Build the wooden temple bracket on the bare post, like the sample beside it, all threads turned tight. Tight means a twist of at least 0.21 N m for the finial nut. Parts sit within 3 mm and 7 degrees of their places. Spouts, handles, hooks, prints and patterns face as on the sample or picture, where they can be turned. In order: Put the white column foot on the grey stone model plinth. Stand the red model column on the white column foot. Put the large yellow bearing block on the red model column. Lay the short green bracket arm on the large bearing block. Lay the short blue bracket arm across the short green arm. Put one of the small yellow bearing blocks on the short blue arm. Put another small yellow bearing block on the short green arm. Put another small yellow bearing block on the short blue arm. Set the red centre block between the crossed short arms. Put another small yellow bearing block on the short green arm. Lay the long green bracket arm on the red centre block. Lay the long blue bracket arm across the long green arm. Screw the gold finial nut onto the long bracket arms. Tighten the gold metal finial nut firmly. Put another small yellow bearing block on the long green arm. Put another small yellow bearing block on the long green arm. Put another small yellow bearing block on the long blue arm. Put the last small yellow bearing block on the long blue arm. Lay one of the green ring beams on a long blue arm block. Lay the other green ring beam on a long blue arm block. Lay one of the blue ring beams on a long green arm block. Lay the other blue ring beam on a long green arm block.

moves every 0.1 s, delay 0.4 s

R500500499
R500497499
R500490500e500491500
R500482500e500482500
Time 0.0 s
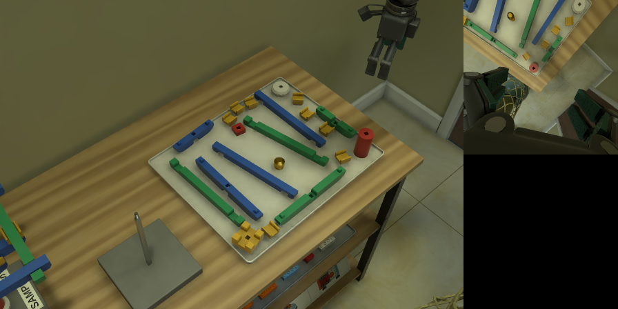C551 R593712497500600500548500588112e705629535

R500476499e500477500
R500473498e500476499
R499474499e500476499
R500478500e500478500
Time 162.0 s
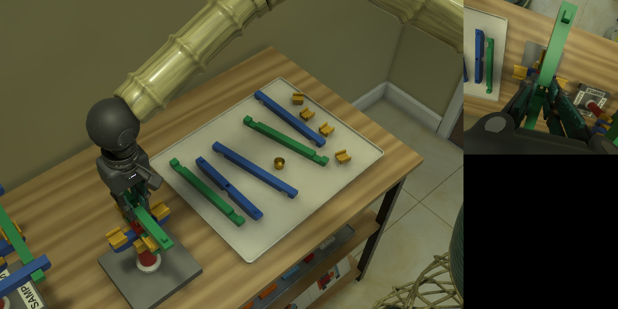C551 R454720399500600500424500435020e544624471

R500504499
R500504500e499504501
R500503500e499504501
Re499502501
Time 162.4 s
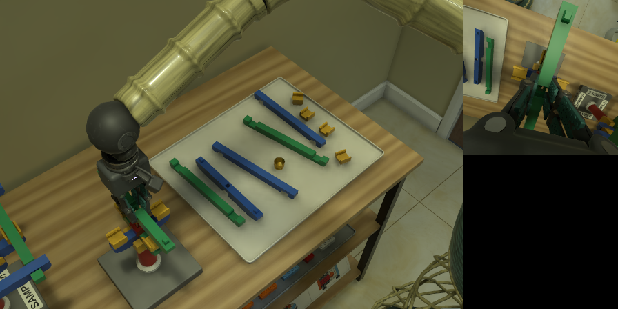C551 R454722399500600500425500434020e543626471

hold
hold
hold
R501505500
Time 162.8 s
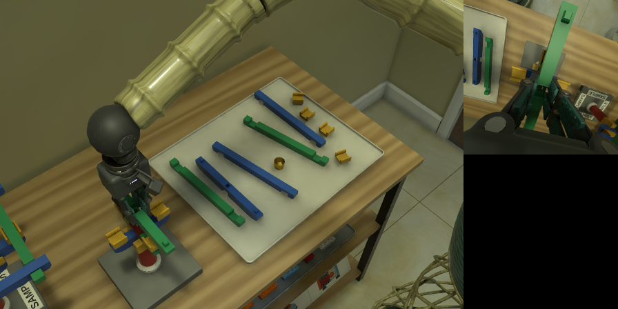C551 R454724399500600500424500434020e543627471

R501510500
R500513500
R499513500
R500512499
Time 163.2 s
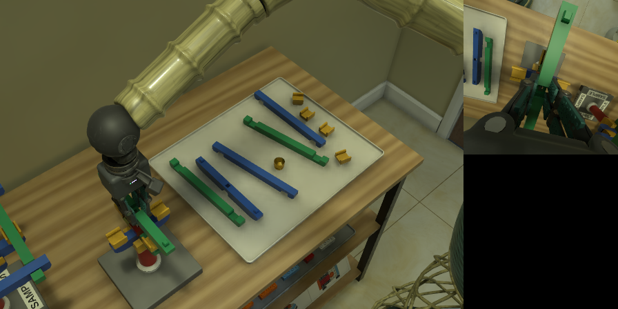C551 R454724399500600500424500434020e543627471

R501510499
R501509499
R500508499e498507500
R500505499500500500500e499504500
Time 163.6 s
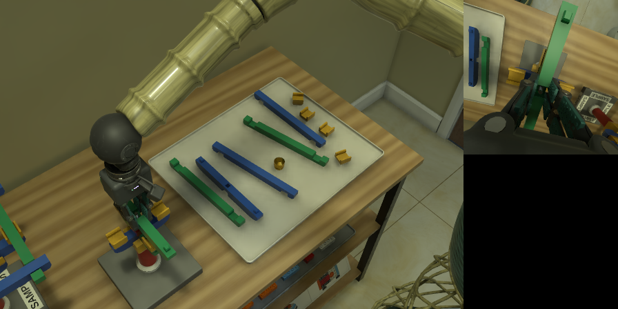C551 R454729400500600500424500434020e542629471

Re499503500
hold
hold
hold
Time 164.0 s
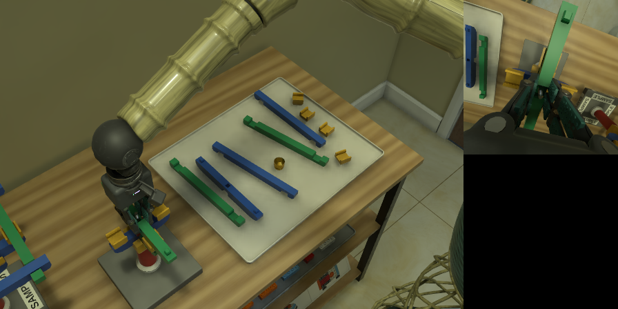C551 R454732400500600500424500435020e541631470

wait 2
R500502499
R500501499500500500510
R501500499500500500507
hold
R500499500
hold
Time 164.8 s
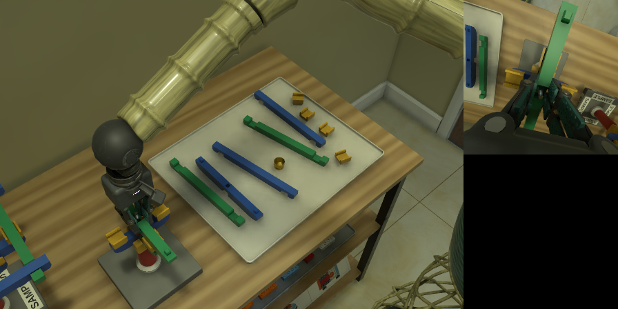C551 R454732399500600500424500435021e541631470

hold
hold
hold
R501489500
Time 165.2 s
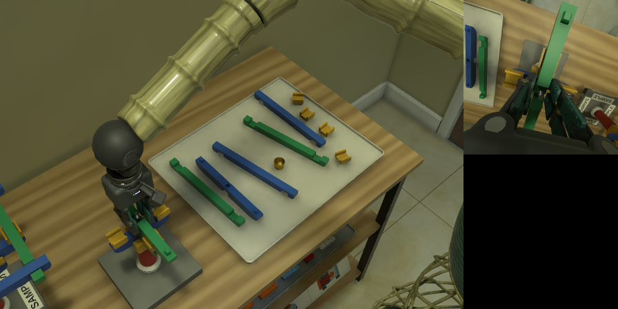C551 R454732399500600500424500435027e541631470

R501479500500500500503
R503471502e507486505
R507470505e509485509
R514484514e511487517
R522502521e513491524
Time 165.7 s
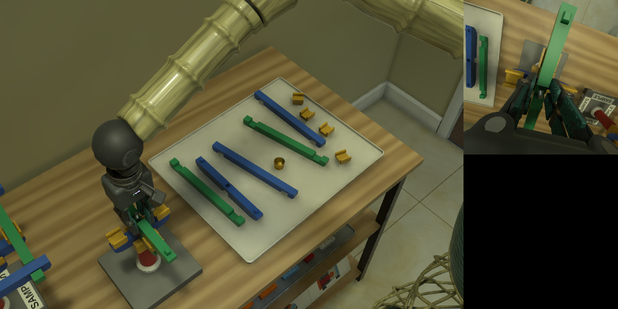C551 R454731399500600500424500435027e542630470

R529517527e515496531
R533525531e516499534
R534529532e517501534
R534530531500499499500e516503532
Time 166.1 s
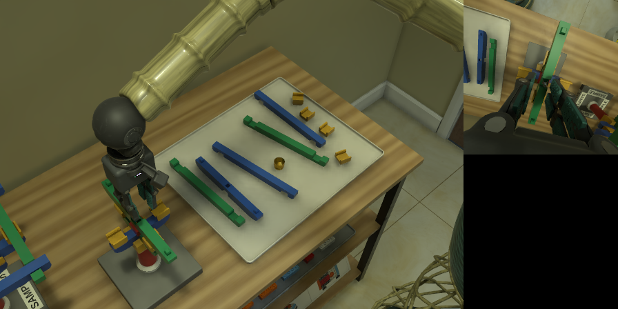C551 R457721402500600500424500435030e546624475

R534531530e516504530
R533532530e515506528
R533533530500500500500e515508527
R533534530e515508527
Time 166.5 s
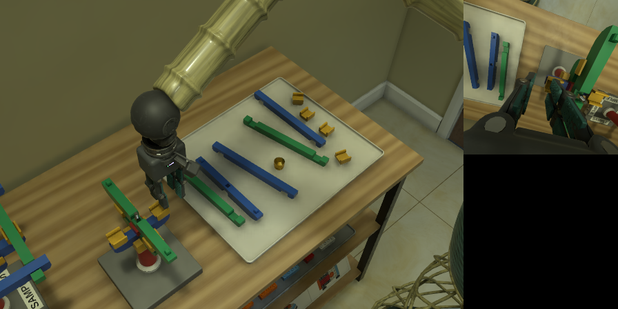C551 R471730415500600500424500435030e553623489

R532534529e514509525
R531534529e514510523
R529531526e513510521
R526527523
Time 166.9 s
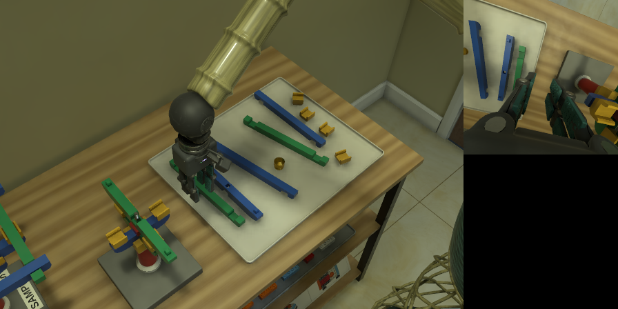C551 R485744428500600500425500434030e559625502

R520523519500499500500
R516521514
R510521509
R504521504e496513501
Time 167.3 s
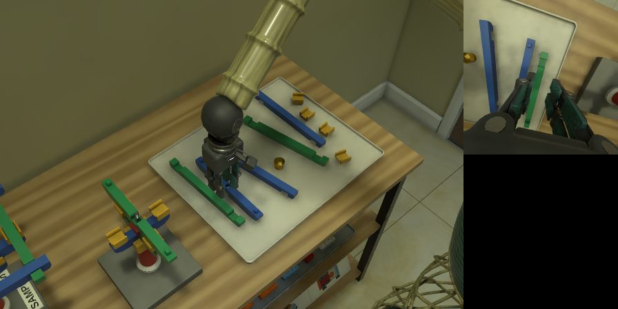C551 R497757440500600500425500434030e566629512

R501517501e495513500
R500512500
R500506500
R501503499
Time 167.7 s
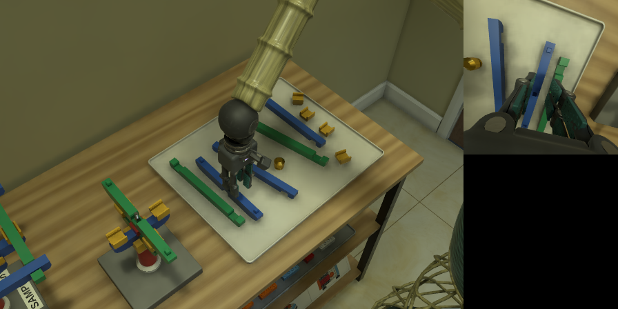C551 R506769447500600500426499433030e568633516

hold
R500500500
R500500500
hold
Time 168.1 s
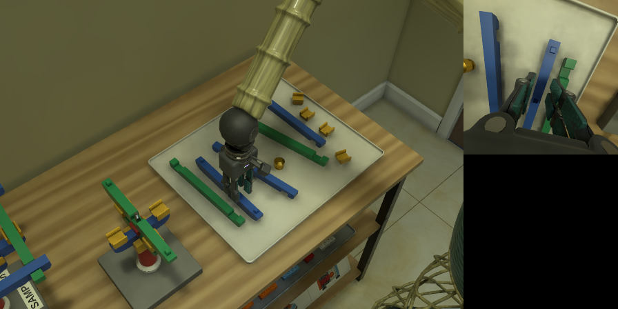C551 R506774448500600500426500433030e566637516

hold
R500507500
R499513500
R499514500
R500510500
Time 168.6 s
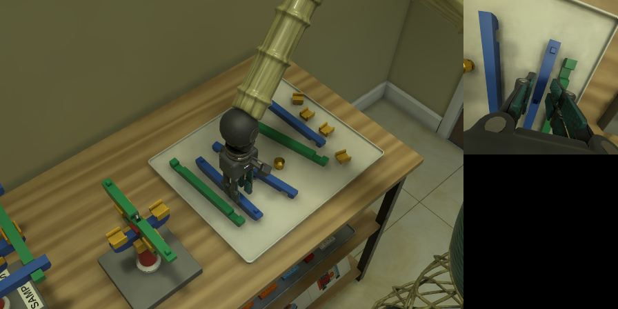C551 R506775448500600500426500433030e566637516

R501505500
hold
hold
R500500500500500500480
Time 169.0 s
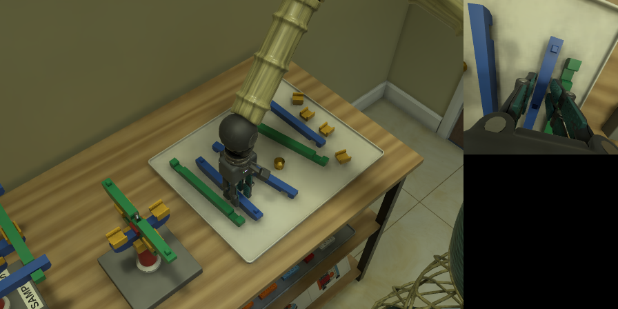C551 R506780448500600500426500433030e564639515

hold
hold
hold
hold
hold
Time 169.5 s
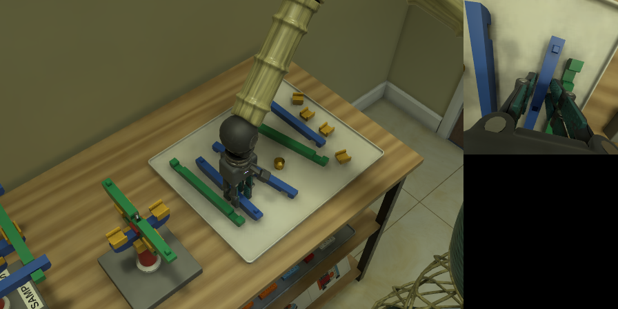C551 R506780448500600500426500433029e564640515

R500490499500501500500e503495501
R498479497500502500500e506489502
R493467493501505500500e505483499
R487460488500510500500
R481459482500514500500
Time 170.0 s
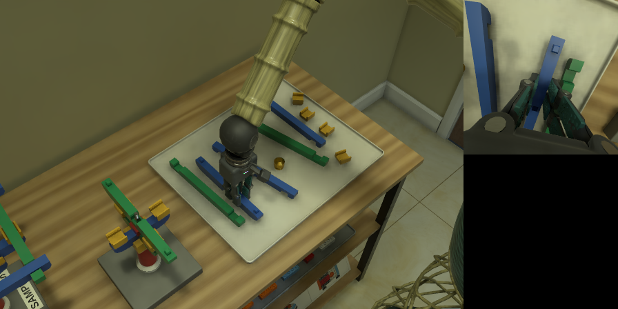C551 R506780448500600500425500433020e564640515

R477461478500517500500
R476462477500518500500e493482481
R475462477500519500500e493484481
R476463477500519500500e493483480
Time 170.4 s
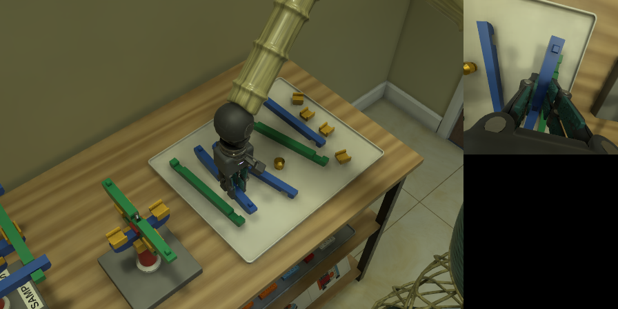C551 R502765444500600500418499442020e566633514

R476462477500518500500
R476463477500518500500
R476463477500518500500
R476466478500519500500e493486477
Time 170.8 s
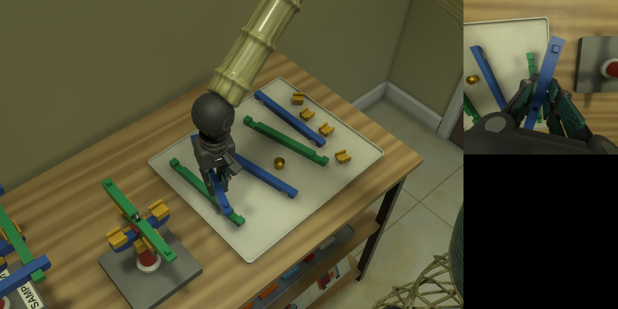C551 R492749435500600500406500467020e563624506

R476469478500519501500e492489477
R476472477500518501500
R476474477500518500500
R476478477500518500500
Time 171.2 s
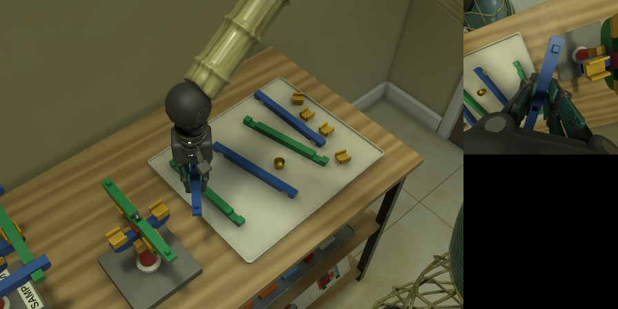C551 R481733425500600500400500494020e560616495

R475481477500519501500
R476485478500519501500e489499473
R476487478500518500500
R476490478500518500500
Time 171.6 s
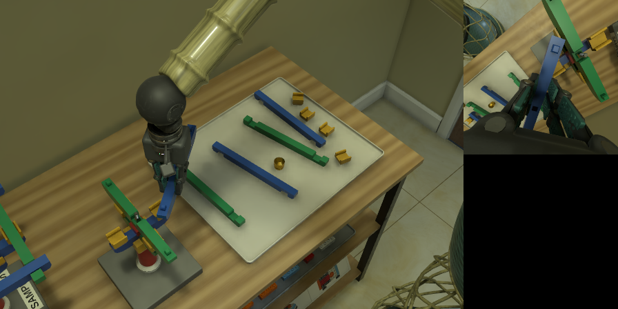C551 R471721415500600500403500522020e556611484

R476491477500518501500
R477492478500518501500
R479493480500517501500
R482496484500514501500
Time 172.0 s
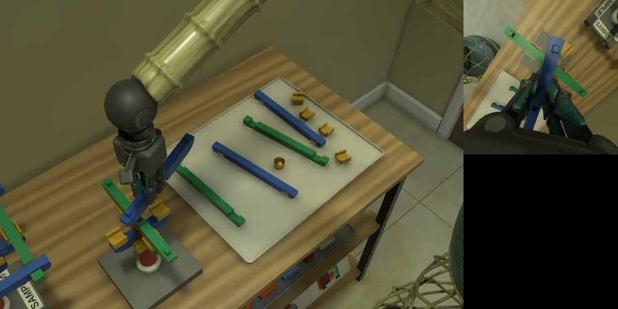C551 R460715405501600500413500549020e551611472

R486500487500510500500
R492508493500506500500e493510493
R497515497
R499515500
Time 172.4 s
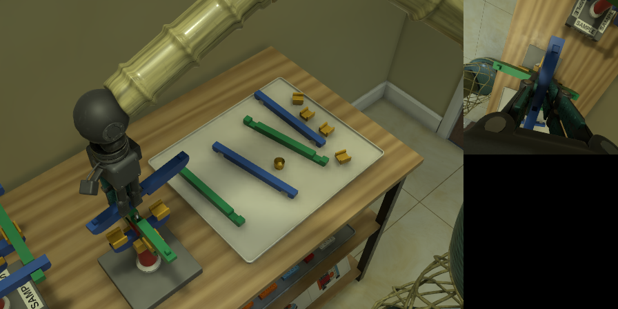C551 R451712397500600500427500568020e546612458

R500511500
R500506499
hold
R500501500
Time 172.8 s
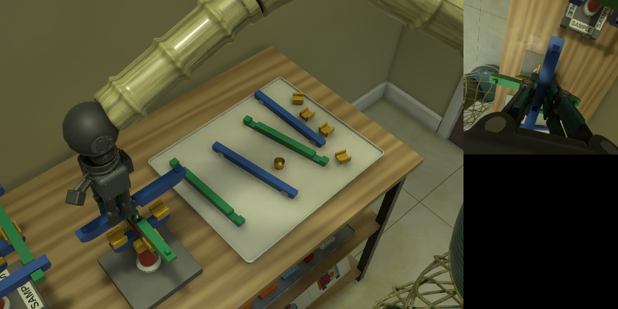C551 R447715393500600501434500575020e543616453

hold
R501500500
hold
hold
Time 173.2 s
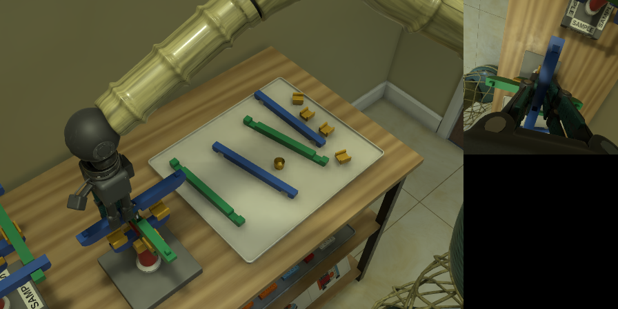C551 R447719393500600500434500575020e542617453

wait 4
R500501500500501500500
R500503501
R499505501500501500500
R499505501
R500505500
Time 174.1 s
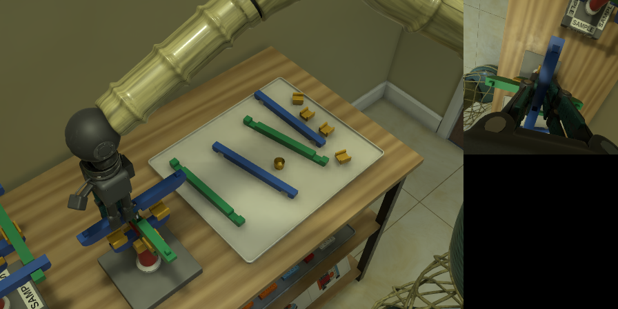C551 R447719393500600500434500575020e542617453

R501505500
hold
R500501500
hold
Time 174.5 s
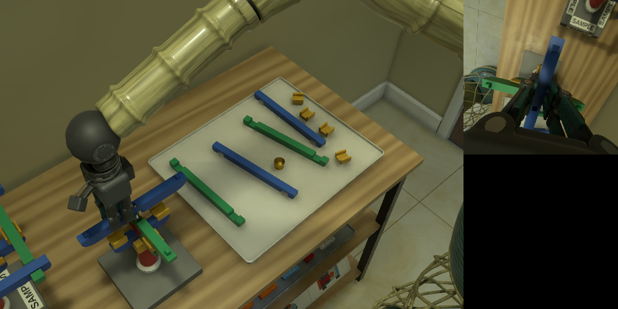C551 R446721394500600500435500576020e542618453

hold
hold
R500504499
R500510499
R500513500
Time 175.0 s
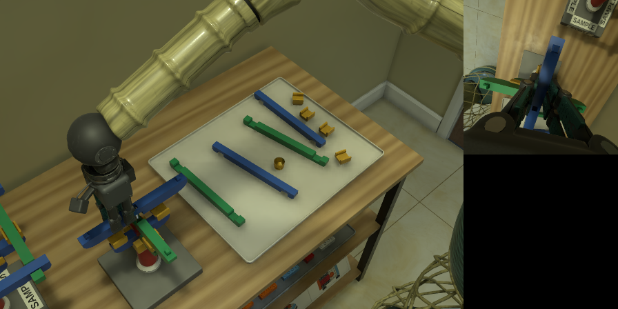C551 R447723394500600500435500576020e541619453

R500513500
R501512500
R500511500
R500509500
R500508500e498506501
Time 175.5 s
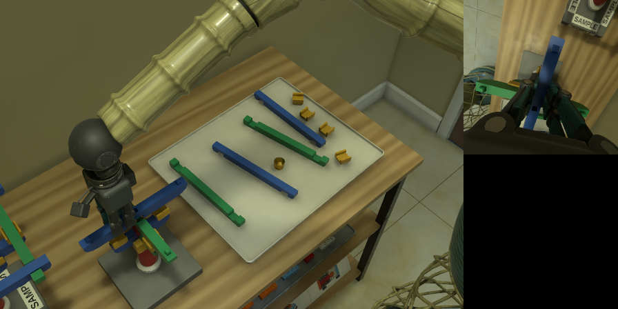C551 R446726394500600500435500576020e541620452

Re499505503
R500503500
hold
hold
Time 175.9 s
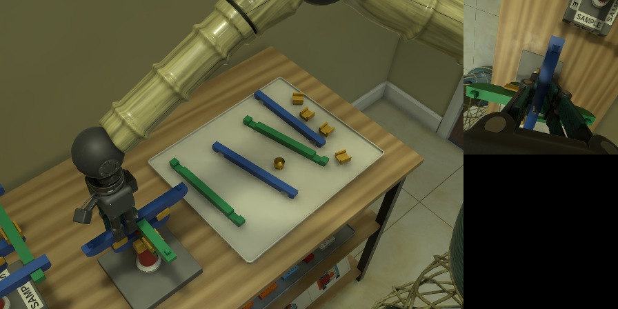C551 R447731394500600500435500576020e540623452

hold
hold
hold
R500501500
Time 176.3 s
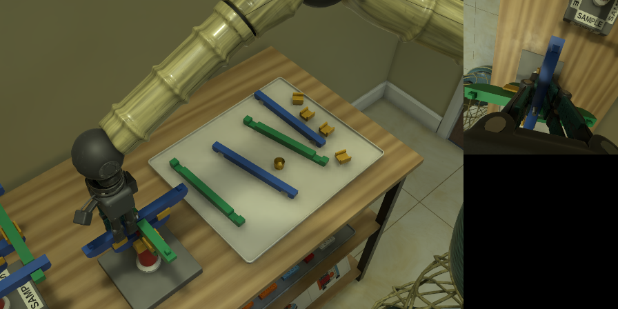C551 R447732394500600501435500576020e539624452

R500500500500500500510
R500500500500500500507
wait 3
R500499500
hold
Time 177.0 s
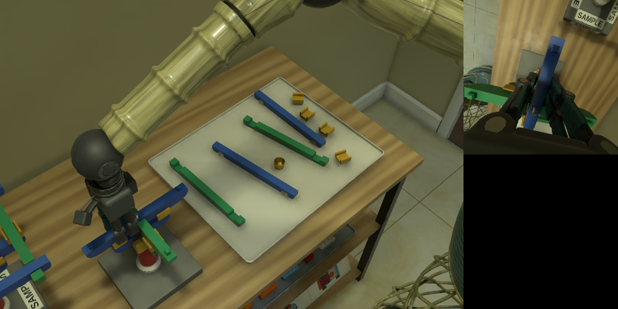C551 R447732394500600501435500576027e539624452

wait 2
R501490500
R502481501500500500515
R507475506500498500500
R514477512500495500500
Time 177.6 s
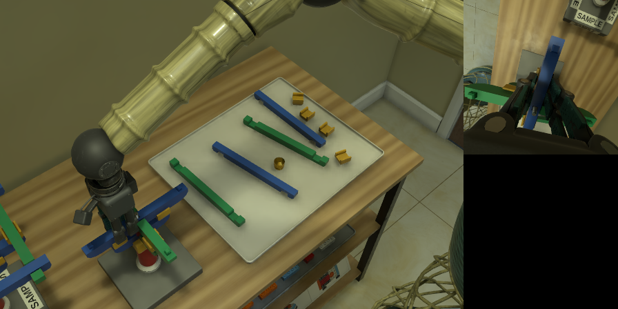C551 R447731394500600501435500576027e539624452

R523485521500492500500
R530495528500490500500e518483536
R535500533500488500500e520485542
R538502535500486499500e522487543
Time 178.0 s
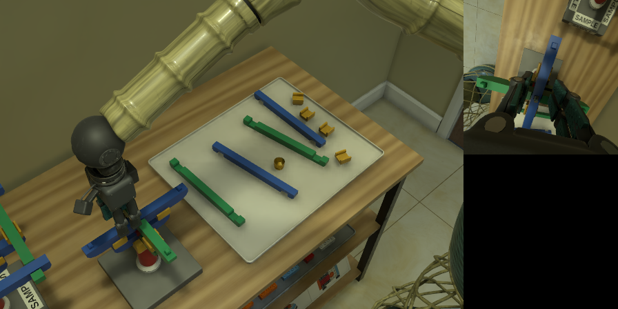C551 R449723395500600501433499575042e542619454

R539504536500486499500
R539508536500486499500
R538510535500487499500
R538514536500487499500e523499540
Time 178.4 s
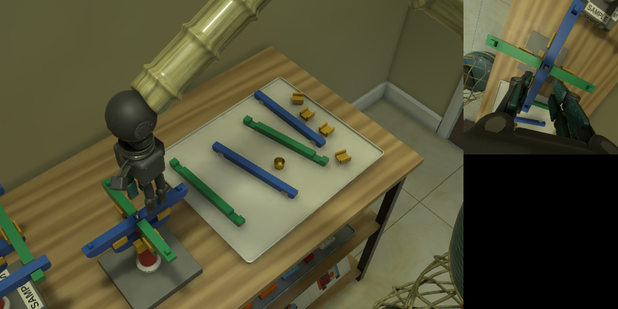C551 R462721408499600501422499563042e550611468

R537517535500487499500e522503539
R536519534500487499500e521504535
R535522533500487499500e520505532
R535524531500488500500e519507531
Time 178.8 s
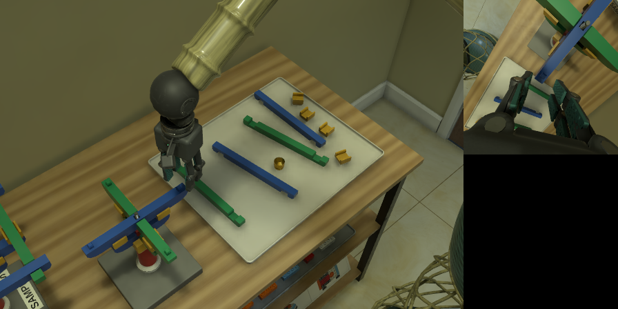C551 R479725424499600500411499546042e560606485

R534526531500488500500e519508529
R533527531501488499500e518510528
R534528532501489499500
R533527531500489500500
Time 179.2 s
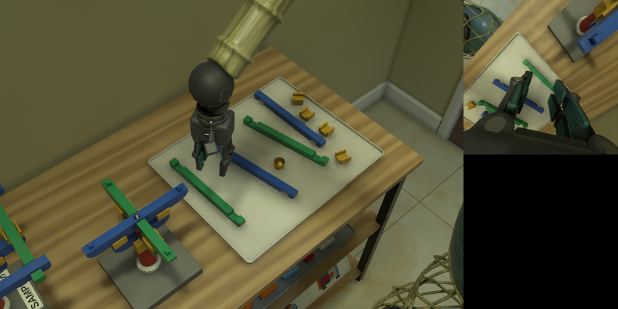C551 R494734438500600500404500527042e570607501

R533527531500488500500e520512526
R533527530500488499500e520513526
R533527530501489499500e519513524
R531526529501489500500
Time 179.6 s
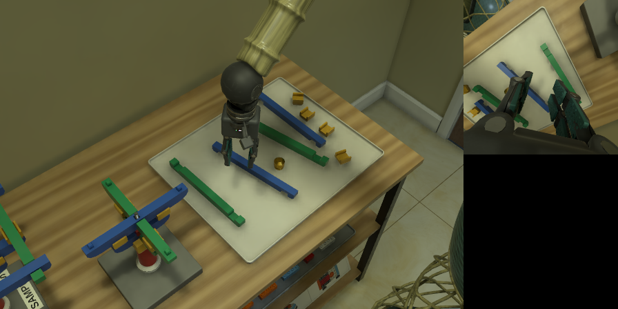C551 R509746452500600500400500510042e578611514

R527523525500490500500
R523519521500492500500
R519517517501494499500e511510512
R514517512501495499500
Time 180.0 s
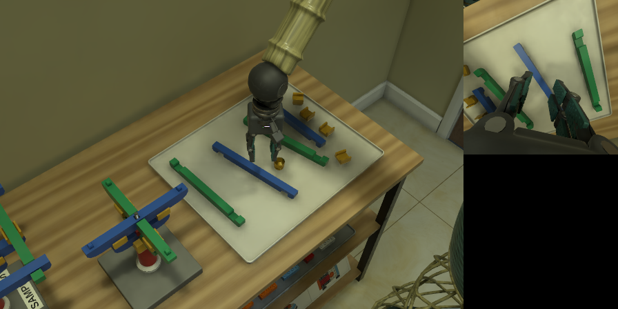C551 R522756464500600500400500494042e587617525

R508518507
R503518503500499500500
R501516501
R501511500
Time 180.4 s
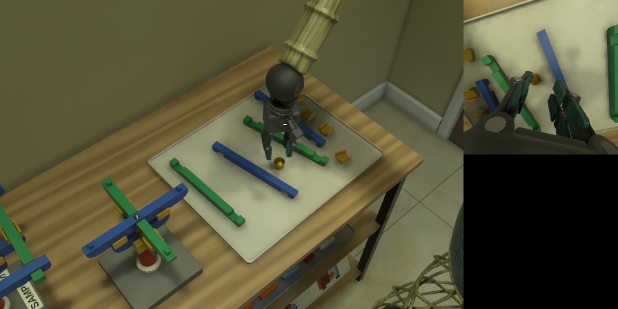C551 R533766475500600500402500481042e594621532

R500506500
hold
R500501499
hold
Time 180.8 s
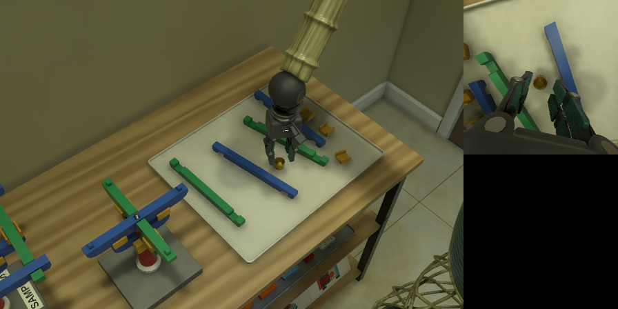C551 R534773476500600500402500479042e592625533

hold
hold
hold
R500505500
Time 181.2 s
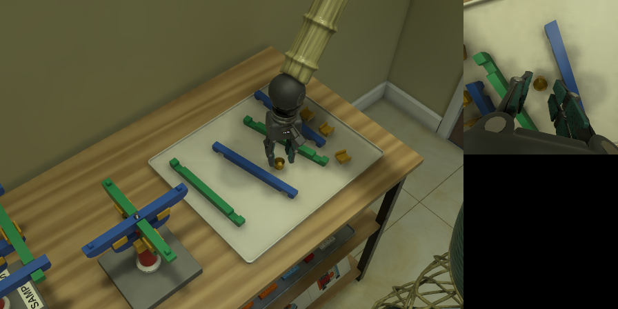C551 R534774476500600500402500479042e591626533

R501510499e496508501
R501513499e495511501
R500513500
R500511500
R500507500
R500503499
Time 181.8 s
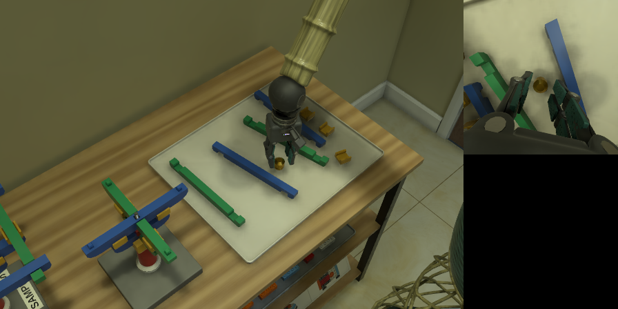C551 R534776476500600500402500479042e590628533

hold
hold
R500500500500500500476
hold
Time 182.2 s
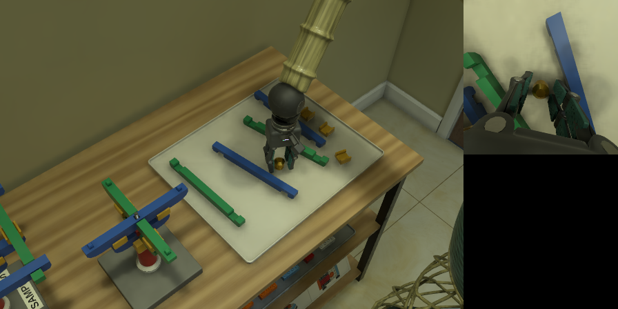C551 R535782476500600500402500479042e587631532

hold
hold
hold
hold
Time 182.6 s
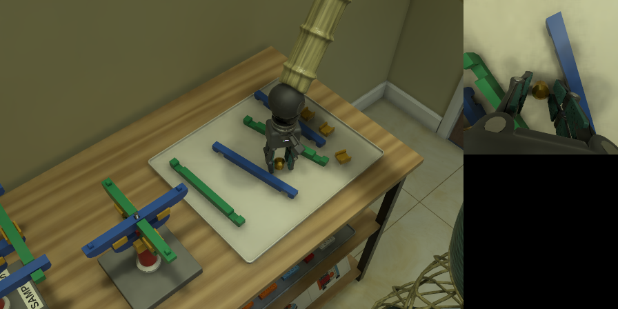C551 R535782476500600500402500479040e587631532

R500490499
R499480498
R494470494500498500500e509483499
R488465488500496500500e506482496
R480466481500493500500e497483490
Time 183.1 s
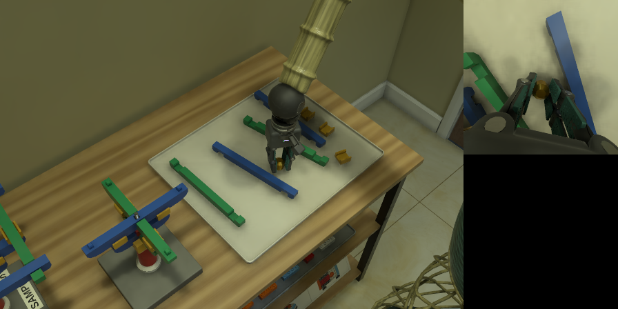C551 R535782476500600500402500479027e587631532

R473469475500490500500e488486485
R470471471500489500500e483488481
R468471470500489500500e482491481
R468471469500488500500e483493482
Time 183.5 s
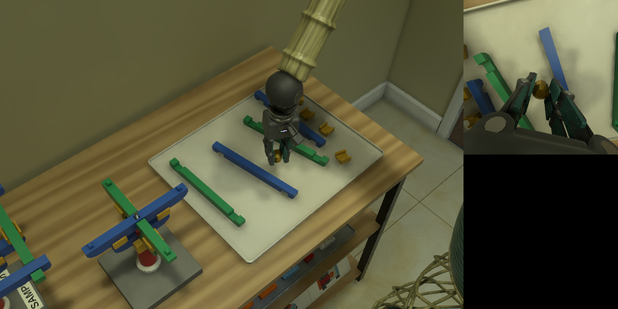C551 R531768473500600500403500475027e590624532

R468471470500488500500e483493482
R468471470500489500500e483494481
R469471470500489500500e483495481
R469471469500488501500e483495480
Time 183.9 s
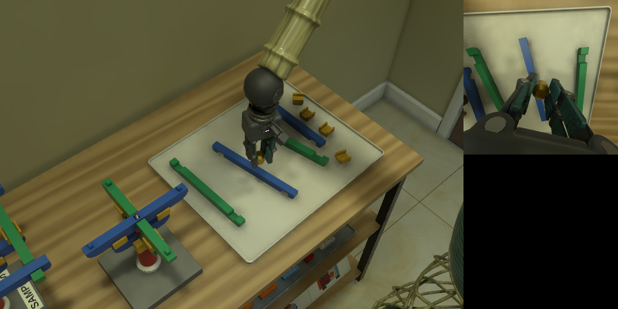C551 R518756460500600500409500459027e584619524

R468471469500488501500e483496480
R468472470500489500500
R467472470500489500500
R467473469500488501500
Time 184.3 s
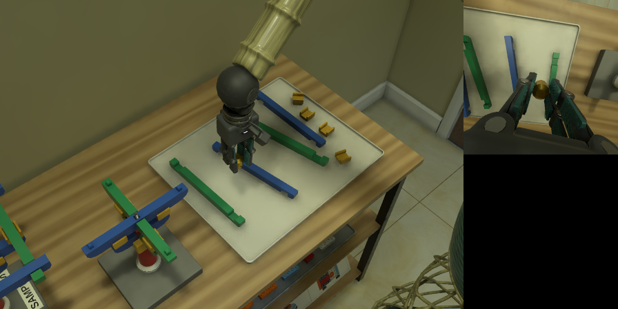C551 R506745449501600500416501445027e576616516

R467473468499488501500e481502477
R467475468499488500500e480505477
R466478469500488500500e479506474
R465480467500488501500e477507470
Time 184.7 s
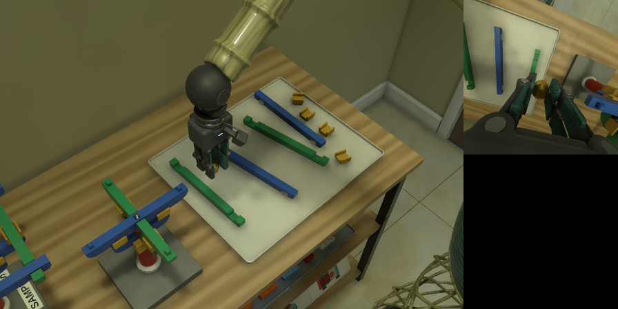C551 R492733436501600501427501432027e569614506

R465481466500487501500e478507469
R468483468500488501500e479508470
R470487471500489501500
R474490476500491501500
